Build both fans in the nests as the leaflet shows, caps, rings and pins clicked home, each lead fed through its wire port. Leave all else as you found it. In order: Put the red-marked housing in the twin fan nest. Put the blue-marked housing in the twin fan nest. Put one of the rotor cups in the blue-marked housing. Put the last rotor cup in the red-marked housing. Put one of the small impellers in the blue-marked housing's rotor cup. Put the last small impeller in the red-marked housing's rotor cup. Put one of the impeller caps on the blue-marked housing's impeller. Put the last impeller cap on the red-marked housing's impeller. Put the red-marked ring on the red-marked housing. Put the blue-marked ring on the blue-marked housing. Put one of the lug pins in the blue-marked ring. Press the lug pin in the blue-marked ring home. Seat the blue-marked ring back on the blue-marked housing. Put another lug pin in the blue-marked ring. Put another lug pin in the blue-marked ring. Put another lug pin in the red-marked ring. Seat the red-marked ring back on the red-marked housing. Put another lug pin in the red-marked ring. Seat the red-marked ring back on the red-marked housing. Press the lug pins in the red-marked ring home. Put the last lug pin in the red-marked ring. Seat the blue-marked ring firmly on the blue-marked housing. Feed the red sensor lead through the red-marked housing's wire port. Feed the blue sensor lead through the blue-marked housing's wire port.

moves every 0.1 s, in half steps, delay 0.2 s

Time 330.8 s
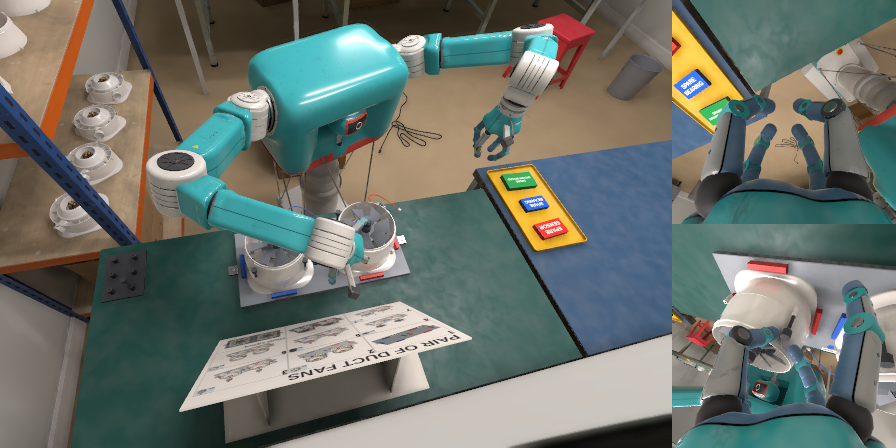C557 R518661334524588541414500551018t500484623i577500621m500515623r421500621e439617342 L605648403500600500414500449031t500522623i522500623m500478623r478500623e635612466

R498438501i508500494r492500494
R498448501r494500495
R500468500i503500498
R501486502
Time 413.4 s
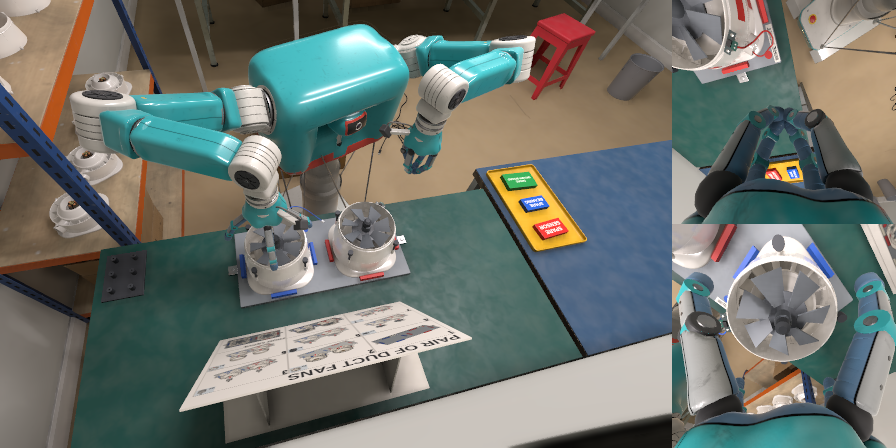C557 R473654341500600501402500480126t500415615i585500615m500585615r414500615e405605366 L556648385500600500431500572000t500507623i507500624m500493623r492500624e608604433

B498495443
R497498503 B498493437
L499498498 B498491432
B498489426
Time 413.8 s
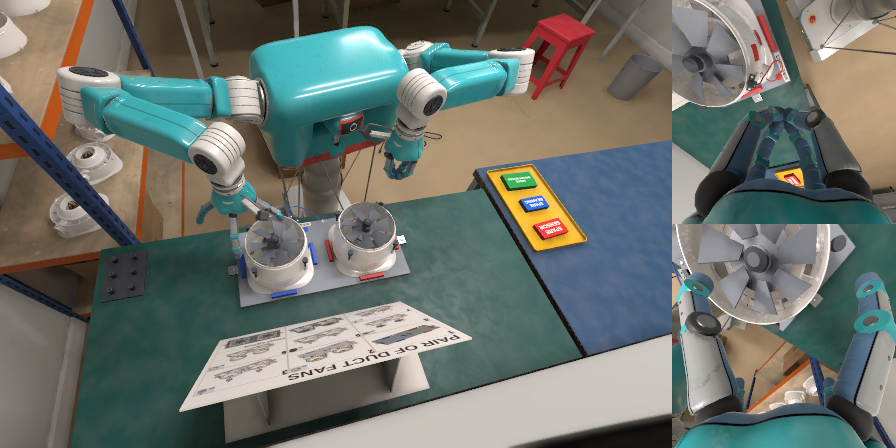C557 R455654348500600500400500494126t500415615i585500615m500585615r414500615e392605383 L544647380500600500442500582000t500507623i507500624m500493623r492500624e603604419

Lt500496498 B497487426
Lm500506497 B497484424
Li494500497 B497482422
B497479424
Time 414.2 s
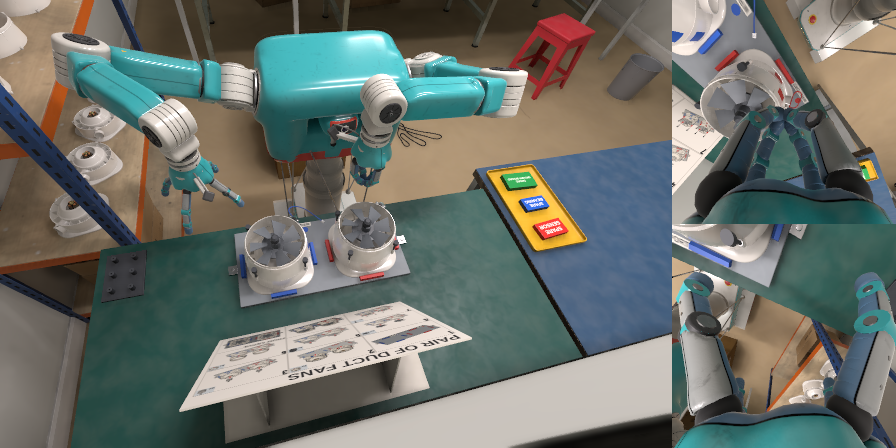C557 R432654362500600500401500516126t500415615i585500615m500585615r414500615e378605410 L525647373500600500461500592000t500507623i507500624m500493623r492500624e592604400

R500496500 Li494500496 B497476425
Lt500497497r505500497 B498473427
L498498501 B499471429
Li494500497 B500469430
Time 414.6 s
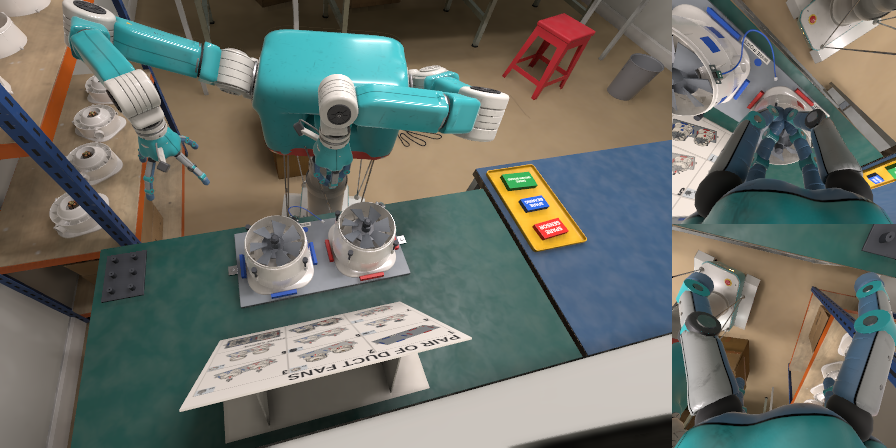C557 R412654382500600500408500538126t500415615i585500615m500585615r414500615e370605441 L505647372500600500484500599000t500507623i507500624m500493623r492500624e576604382

B502466435
B504464446
Lm500505497 B505462466
L503498497t500500501i499500500m500501499r502500500 B504460480
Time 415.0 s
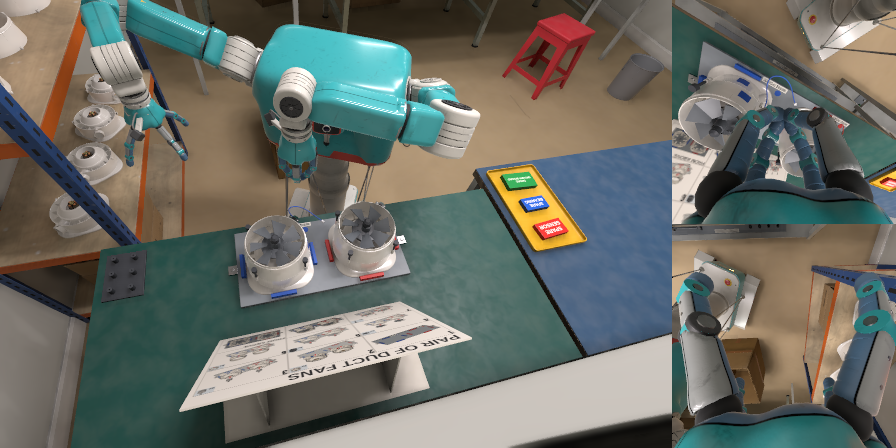C557 R397654405500600500418500557126t500415615i585500615m500585615r414500615e369605471 L486647375500600500506500600001t500507622i507500624m500493623r492500623e557604369

R502498499 Lm500501500 B503458486
L503496503 B502458485
Lt500498499 B502457491
Lt500500498i496500497m500503497r504500497
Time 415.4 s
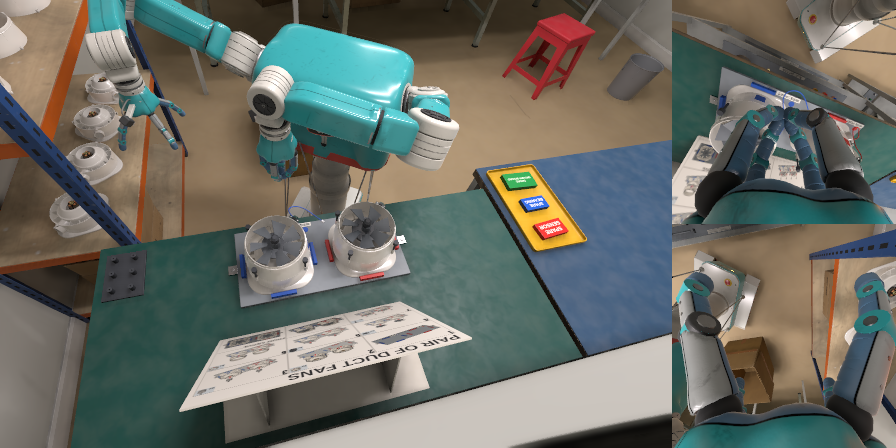C557 R392654414500600500424500565126t500415615i585500615m500585615r414500615e371605483 L478648375500600500515500599003t500508623i508500625m500492624r492500624e548604364

Lt500499497i495500496m500504496r506500496
hold
hold
hold
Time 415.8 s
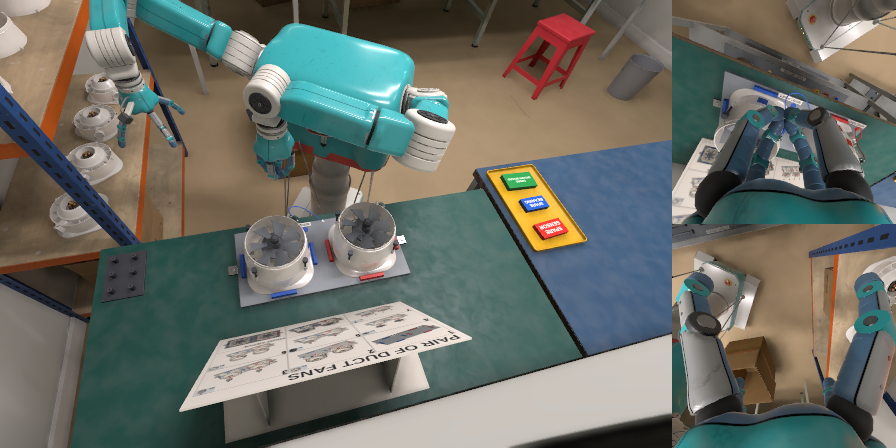C557 R391654415500600500425500566126t500415615i585500615m500585615r414500615e371605484 L477647376500600500516500599003t500508622i508500624m500492623r493500623e547604363

hold
hold
Lr504500498 B500500500
hold
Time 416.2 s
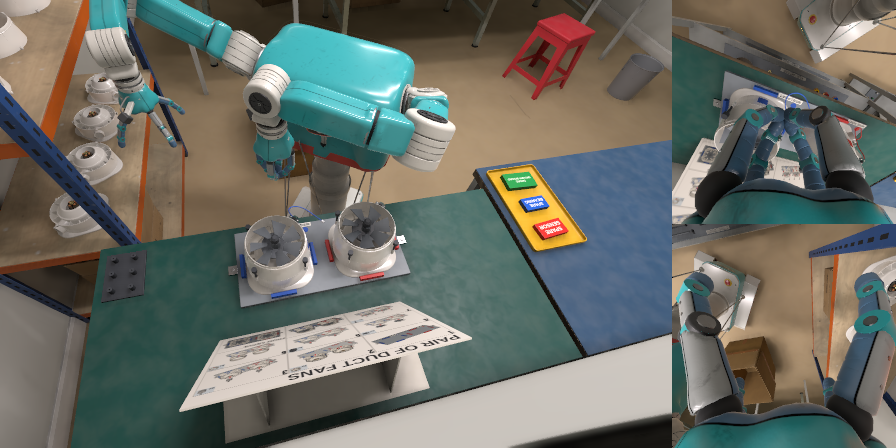C557 R391654415500600500425500566126t500415615i585500615m500585615r414500615e371605484 L477647376500600500516500599003t500508621i507500623m500492622r493500623e547604363

hold
R502496499 L503496500
R503498495 L503498497
hold
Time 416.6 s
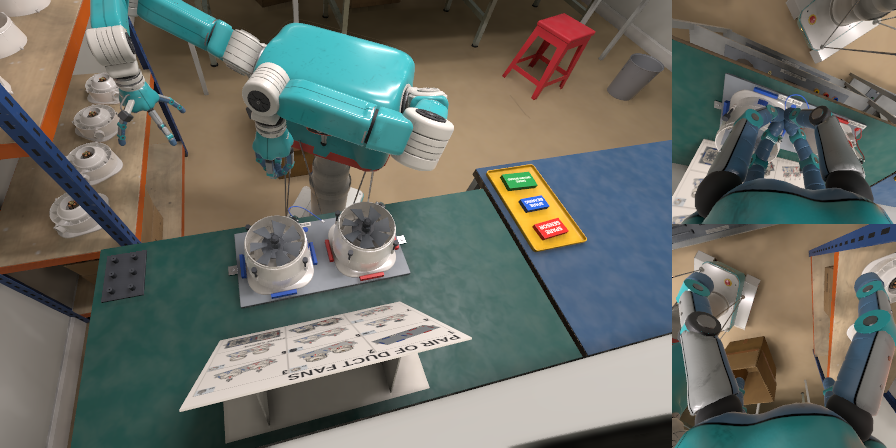C557 R391654417500600500425500566126t500415615i585500615m500585615r414500615e371605486 L476647377500600500517500599003t500508621i507500623m500492622r493500623e546604363

R501496504
hold
R500498503
R500498503
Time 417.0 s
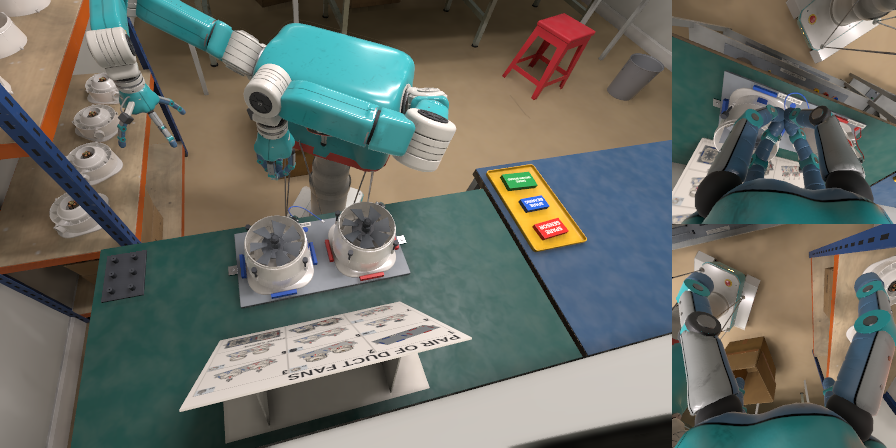C557 R392654415500600500425500566126t500415615i585500615m500585615r414500615e371604484 L477647376500600500516500599003t500508621i507500623m500492622r493500623e547604363

L500498503
R500496503
R500498503
hold
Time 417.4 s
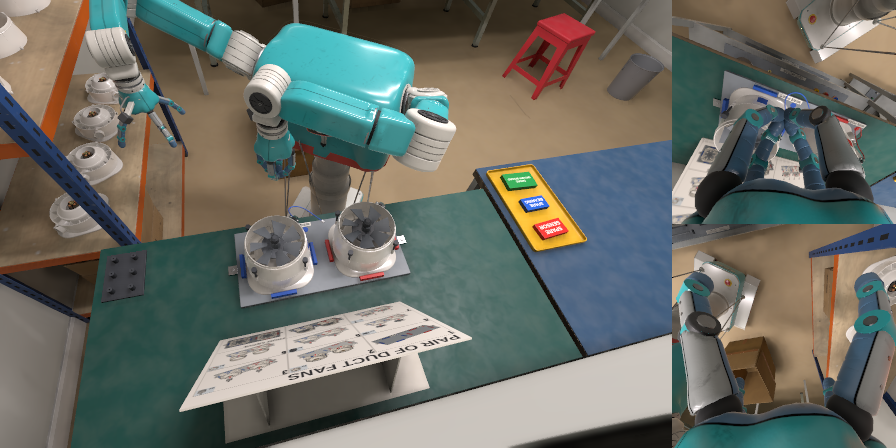C557 R392654415500600500425500566126t500415615i585500615m500585615r414500615e371605484 L477647376500600500516500599003t500508621i507500623m500492622r493500623e547604363

L500496503
hold
hold
hold
